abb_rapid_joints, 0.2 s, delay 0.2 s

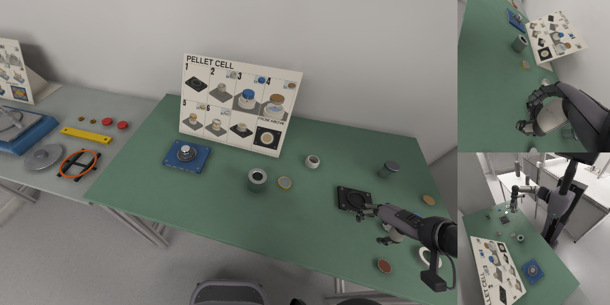R joints 126 139 71 137 -89 -79 -24, 274 -345 101, 1 0 -100, 91 41 1, 43, tips 13 12 105, 20 67 106, 5 68 106, -9 34 55. Torso joints 778. Base. Camera 124 -1 584, 62 1 -79, 2 -100 0
MoveAbsJ [126.1,139.3,71.0,136.5,-89.4,-78.7,-23.9], vmax, fine, tool0;
g_MoveTo 43.0;
Set_thumb [12.6,11.7,104.6];
Set_index [20.2,67.0,105.5];
Set_middle [5.0,67.6,105.6];
Set_ring [-8.5,33.7,55.2];
Set_torso [777.9];
Set_base [0.0,0.0,0.0];

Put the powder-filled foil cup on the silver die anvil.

MoveAbsJ [105.0,147.4,74.7,127.8,-78.3,-65.1,-46.5], vmax, fine, tool0;
g_MoveTo 43.3;
Set_thumb [12.7,11.8,104.5];
Set_index [19.5,66.7,105.5];
Set_ring [-8.6,33.7,55.3];
